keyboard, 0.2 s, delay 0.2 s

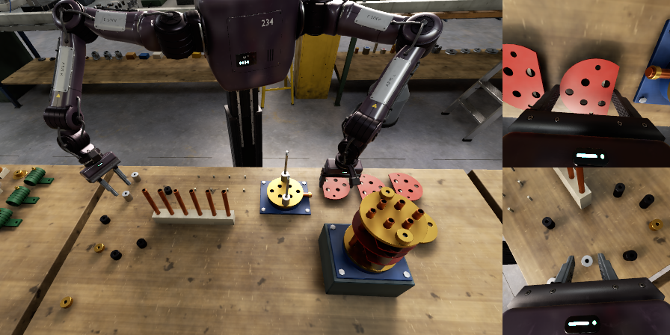R -490 666 517, 43 87 -26, -51 0 -86, 44. L 284 716 546, 0 100 7, -100 0 6, 97. Base. Camera 736, -3 75 67, 100 4 0

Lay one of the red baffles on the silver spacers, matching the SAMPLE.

L> a1 r23 x10
